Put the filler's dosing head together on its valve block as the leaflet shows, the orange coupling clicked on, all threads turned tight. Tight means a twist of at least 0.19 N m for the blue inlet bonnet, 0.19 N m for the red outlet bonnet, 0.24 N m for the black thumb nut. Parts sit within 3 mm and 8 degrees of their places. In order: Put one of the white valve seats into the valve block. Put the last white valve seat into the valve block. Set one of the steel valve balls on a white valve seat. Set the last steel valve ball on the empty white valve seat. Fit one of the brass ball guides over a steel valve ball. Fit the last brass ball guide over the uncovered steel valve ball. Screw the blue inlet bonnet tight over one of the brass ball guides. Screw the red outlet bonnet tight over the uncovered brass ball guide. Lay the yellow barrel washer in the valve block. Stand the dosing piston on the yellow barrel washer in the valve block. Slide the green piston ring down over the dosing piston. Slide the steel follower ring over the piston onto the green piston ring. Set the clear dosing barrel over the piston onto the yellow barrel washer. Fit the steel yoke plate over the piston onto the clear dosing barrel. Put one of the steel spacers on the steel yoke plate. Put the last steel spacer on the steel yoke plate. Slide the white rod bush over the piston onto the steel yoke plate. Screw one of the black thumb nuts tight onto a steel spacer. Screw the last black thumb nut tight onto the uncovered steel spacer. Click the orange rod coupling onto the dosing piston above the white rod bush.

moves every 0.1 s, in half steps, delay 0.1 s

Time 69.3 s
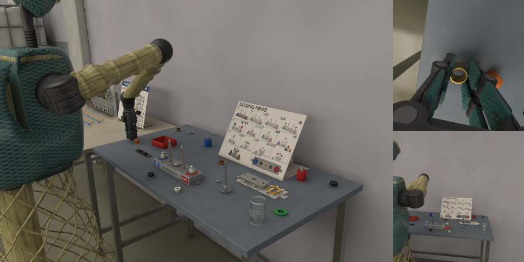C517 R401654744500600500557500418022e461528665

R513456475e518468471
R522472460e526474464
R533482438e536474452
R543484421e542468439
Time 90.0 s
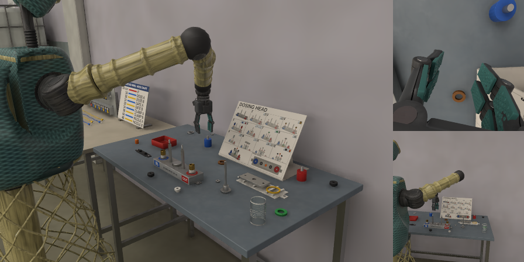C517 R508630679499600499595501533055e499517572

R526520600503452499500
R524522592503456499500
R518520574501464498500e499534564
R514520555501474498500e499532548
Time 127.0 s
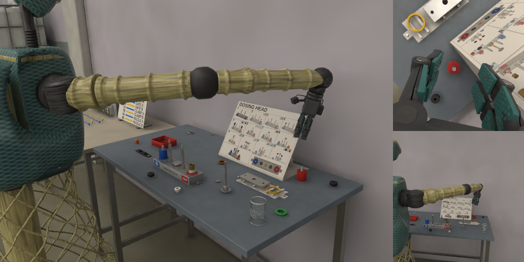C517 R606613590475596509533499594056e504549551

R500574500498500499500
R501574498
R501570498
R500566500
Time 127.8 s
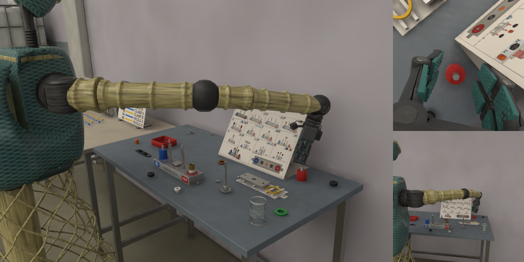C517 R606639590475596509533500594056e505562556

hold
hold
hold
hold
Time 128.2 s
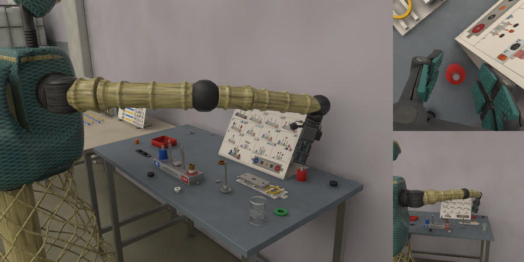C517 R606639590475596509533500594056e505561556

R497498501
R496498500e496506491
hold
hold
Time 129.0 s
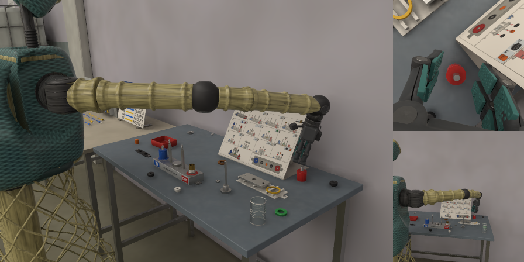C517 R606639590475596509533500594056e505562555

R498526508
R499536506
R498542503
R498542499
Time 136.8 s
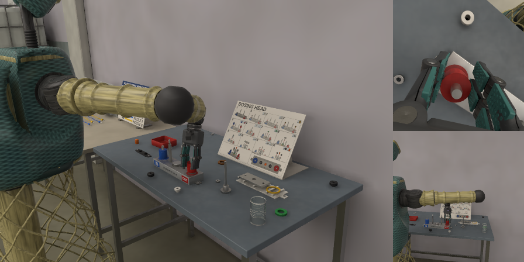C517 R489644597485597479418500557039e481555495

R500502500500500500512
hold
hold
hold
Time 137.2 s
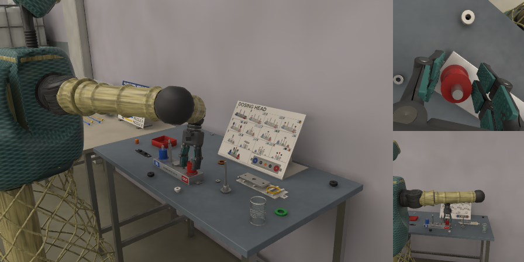C517 R489645597485597479418500557052e481555495

R499498502501500498500
R501500503505500496500
R503502507512500491500
R505504510521500485500
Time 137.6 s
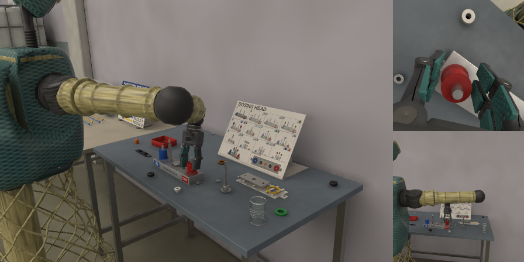C517 R489645598487597481418500557052e480556493

R507506511525500482500
R505506510524500484500
R504504509516500489500
R501500505509500493500
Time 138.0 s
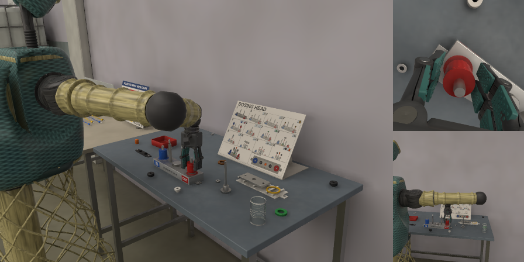C517 R491646600498600498418500557052e474558486

hold
hold
R498500499500500500481
hold
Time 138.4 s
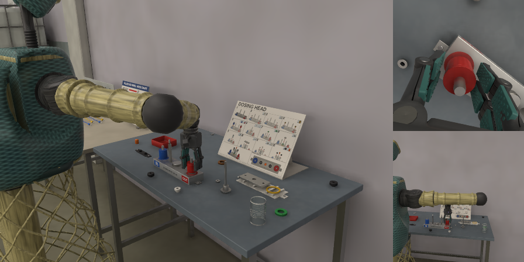C517 R491646600500600500418500557052e473558485

hold
hold
hold
R502500501500500500493
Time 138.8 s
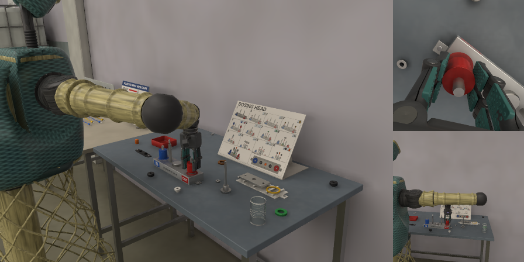C517 R491646600500600500418500557038e473558485

R502500501500500500504
hold
hold
hold
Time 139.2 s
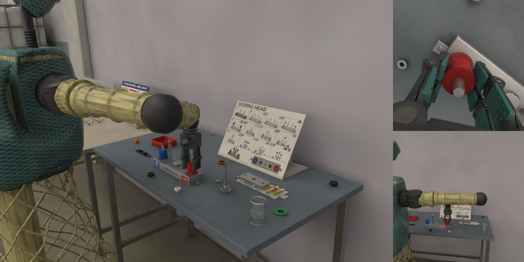C517 R491646600500600500418500557038e473558485

hold
R502502501500542500500
R502502501498584499500
R502502501498600499500
R502500501498602499500
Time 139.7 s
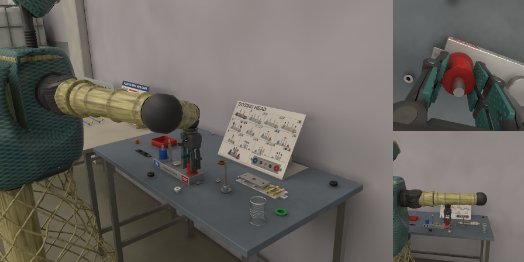C517 R491646600500600500453499588038e473558485

R502500501498604499500
R502500501498604499500
R502500501498604499500
R502500501498602499500e503504502
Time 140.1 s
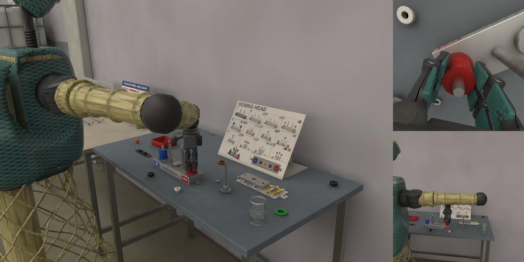C517 R491646600500600501527499596038e473558485

R502500501497602501500
R502500501497602501500
R502500501496604500500
R502500501497604501500
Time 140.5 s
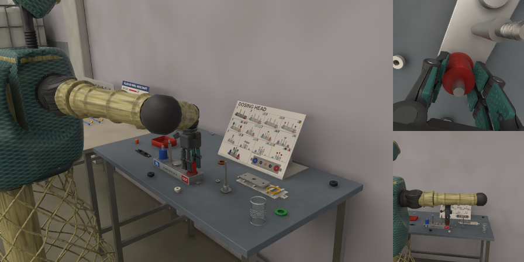C517 R491646600501600501586499552038e473559484

R502500501497604501500
R503500499497602501500
R502500501497602501500
R502500501496604502500
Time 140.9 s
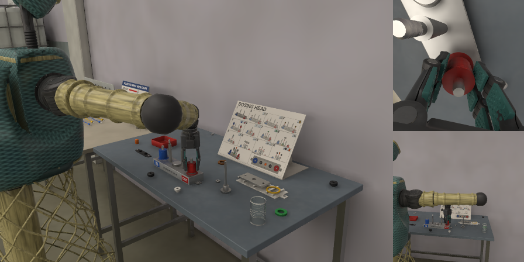C517 R491646600501600501598499479038e473558485

R502500501499604502500
R500500500499602502500
R501500498499602502500
R500498500499602502500
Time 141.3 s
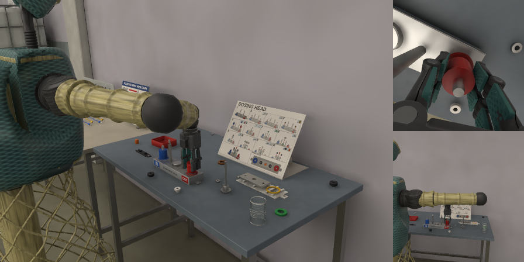C517 R491646600501600500564500423038e473558485

R500498500499602502500
R500498500499602502500
R500498500499602502500
R500498500499602502500
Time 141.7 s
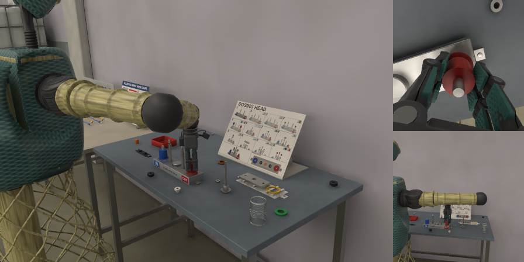C517 R491646600500600500484500401038e473558485

R500498500497604501500
R500498500497602501500
R500498500497602501500
R500498500497602501500
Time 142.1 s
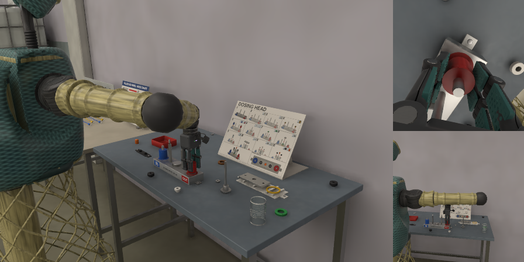C517 R491646600500600500426500432038e473558485

R500498500497584501500
R500498500497550501500
R500498500499520502500
R500498500499506502500
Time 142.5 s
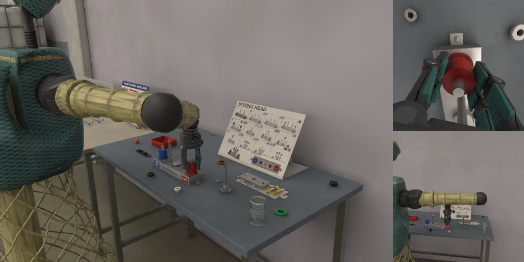C517 R491647600500600501403500477038e473557485

hold
hold
R502498501499500502511
hold
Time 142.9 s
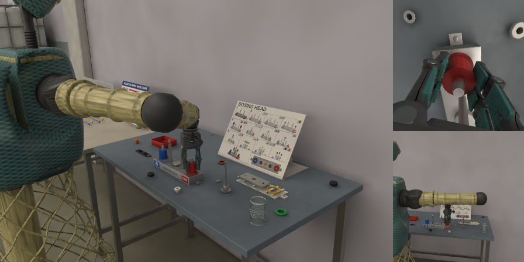C517 R491647600500600501402500478038e473558485

hold
hold
R497500501500492500500
R497500501500476500500
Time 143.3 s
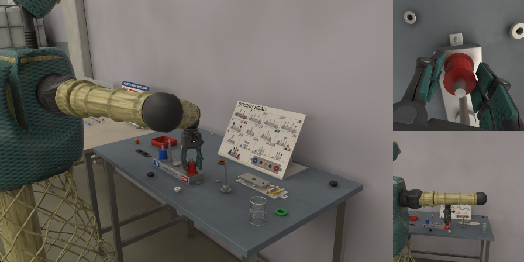C517 R491646600500600500402500478049e473557485

R497500501500452500500
R499500502500424500500
R500500500500404500500
R500500500500396500500
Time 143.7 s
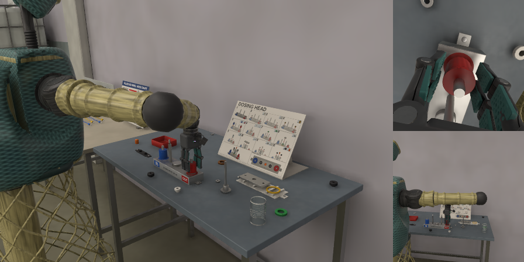C517 R491647600500600500427500431049e474557486

R500500500500396500500
R499498502500396500500
R499498502502396501500
R497500501502396501500
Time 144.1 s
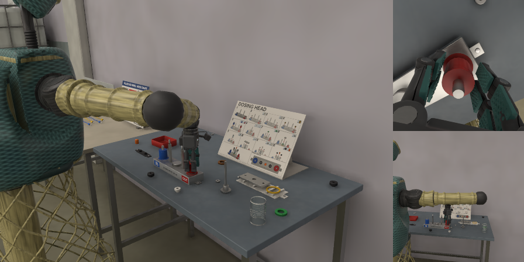C517 R491647600500600500497500400049e474556486

R498500499500396500500
R500498500500396500500
R499498502500396500500e501504498
R499500502500396500500
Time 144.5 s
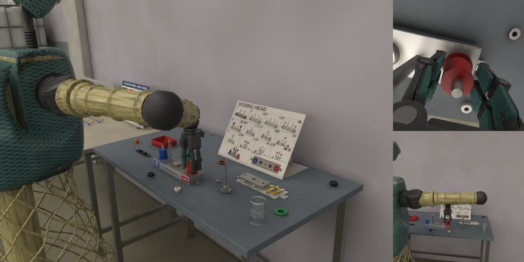C517 R491647600500600500568500427049e474557486

R498500499500396500500
R499498502500396500500
R499500502500396500500
R499500502502396501500
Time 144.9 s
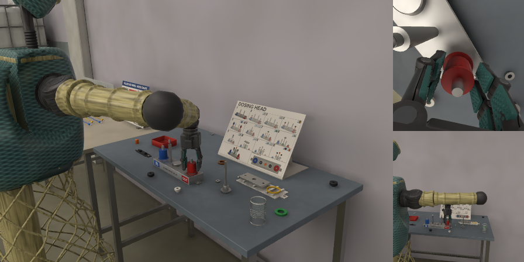C517 R491647600500600500599500485049e474557486

R500498500502396501500
R498498499500396500500
R497500501500396500500
R499500502500396500500e501502498
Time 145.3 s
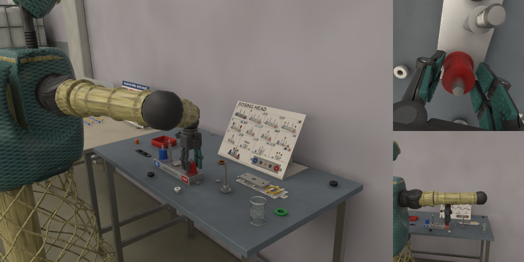C517 R491647600500600500581500559049e474556485

R499498502500396500500
R500498500500396500500
R500498500502396501500
R499500502502410501500
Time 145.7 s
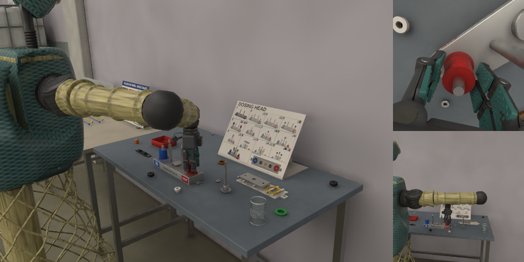C517 R491647600500600500516500599049e474556486

R499500502500446500500
R499498502500478500500
R499498502500494500500
hold
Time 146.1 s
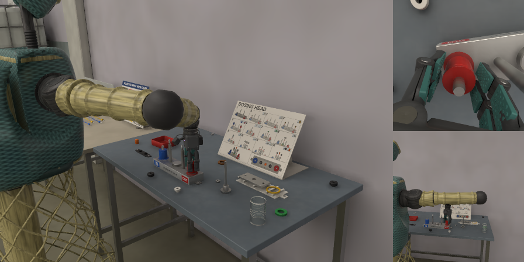C517 R491647600500600500481500598049e474556486

R498500499500500500484
hold
hold
hold
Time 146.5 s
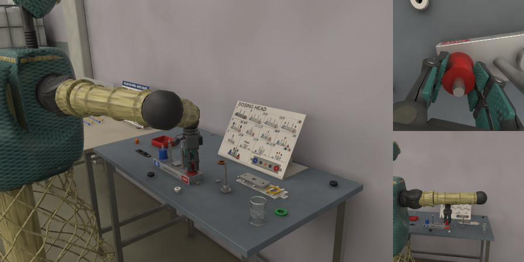C517 R491647600500600501481499598039e474556485

R500500500498502499500
R500500500498534499493
R500500500498576499504
R500500500498600499500e501504498
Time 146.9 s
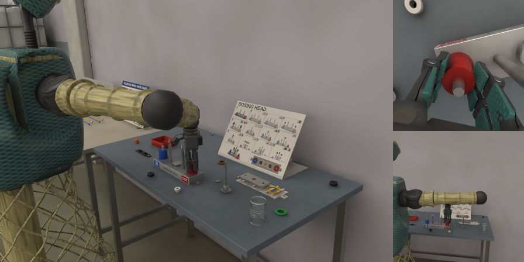C517 R491647600500600501507499600038e474556485

R500500500498604499500
R500498500498604499500
R500498500497604501500
R500498500497604501500
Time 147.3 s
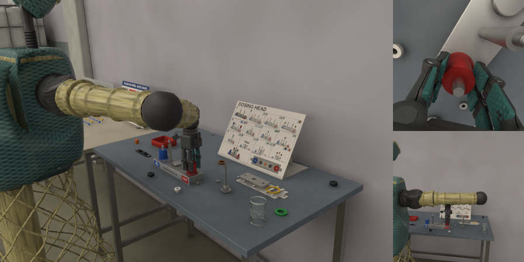C517 R491647600500600501575499566038e473557485

R500498500497604501500
R500498500497604501500
R502498501497602501500
R502498501497602501500e505500503
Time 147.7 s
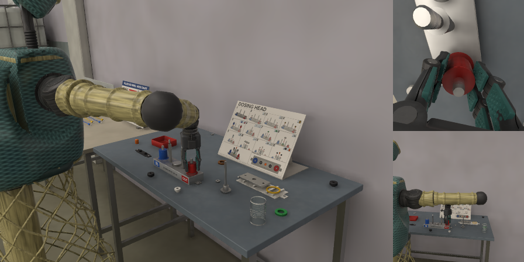C517 R491647600501600501600499495038e473556485

R502498501497604501500
R502498501497604501500
R502498501497604501500
R502498501499604502500
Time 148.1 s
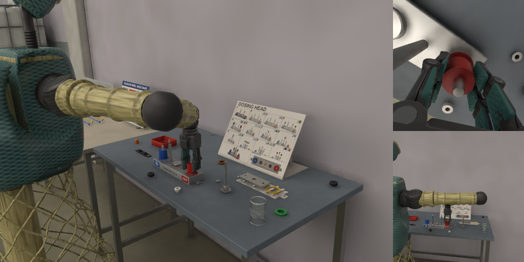C517 R491647600501600500568500427038e473557485

R502498501499604502500
R502498501499604502500
R502498501498604499500e503506499
R502498501498604499500
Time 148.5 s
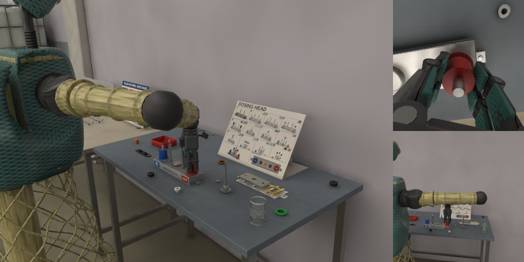C517 R491647600500600500497500400038e474557485

R502498501498604499500
R503498499498604499500
R503496499498602499500
R503496499497604501500
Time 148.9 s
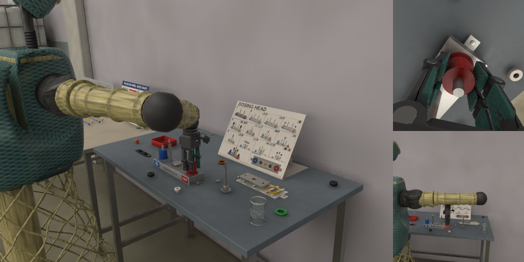C517 R491647600500600501435500424038e473557485

R503496499497602501500
R502496501497574501500
R503496499497536501500
R503496499497512501500
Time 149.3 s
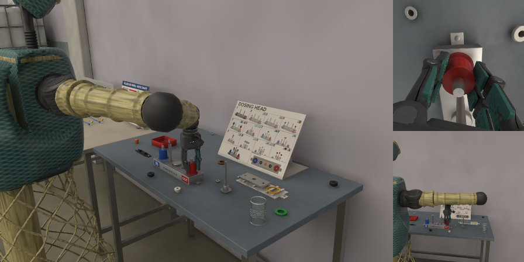C517 R491647600500600501403500477038e473557485

hold
hold
R501496498497500501511
hold
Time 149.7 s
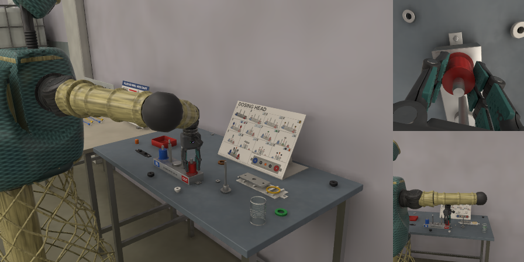C517 R491647600500600501402500479038e473557485

hold
hold
R499500502500492500500
R499502502500478500500
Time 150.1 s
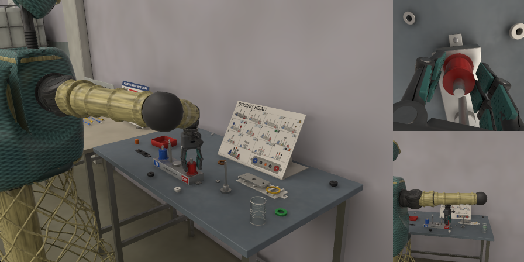C517 R491647600500600500402500478049e473557485

R499502502500456500500
R499500502500426500500
R499500502500404500500
R499500502500396500500
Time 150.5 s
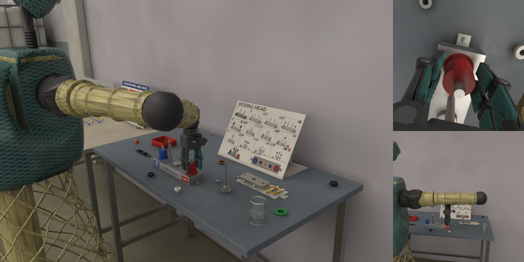C517 R491647600500600500426500433049e474557486

R500498500500396500500
R500498500500396500500e499504497
R497500501499396502500
R497500501499396502500
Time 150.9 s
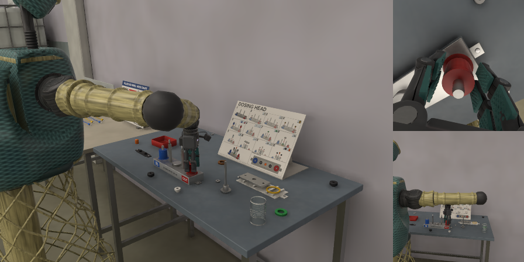C517 R491647600500600500485500401049e474557486

R499498502502396501500
R499498502502396501500
R498498499500396500500
R500500500500396500500
